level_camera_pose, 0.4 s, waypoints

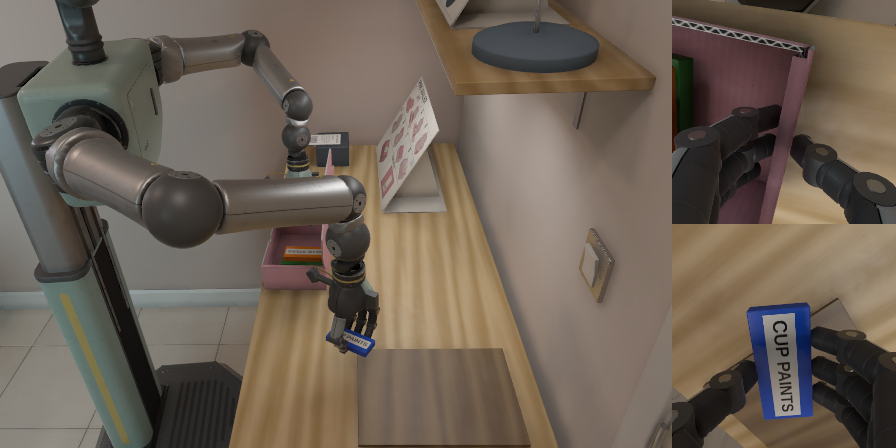R -2 783 747, 0 100 -1, 54 1 84, 36, tips 0 -27 145, 23 26 147, 0 26 146, -23 26 146. L -127 847 1259, 0 99 -17, -4 17 98, 6, tips 0 13 145, 23 -8 147, 0 -11 147, -23 -24 146. Base. Camera 903, -2 57 82, 100 4 0
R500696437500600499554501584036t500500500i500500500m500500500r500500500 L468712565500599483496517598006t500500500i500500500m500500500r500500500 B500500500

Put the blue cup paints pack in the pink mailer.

R474695468500600498532502595021t500509498i500495499m500495499r500497499 L468712565500599483496517598000t500494498i500505498m500507497
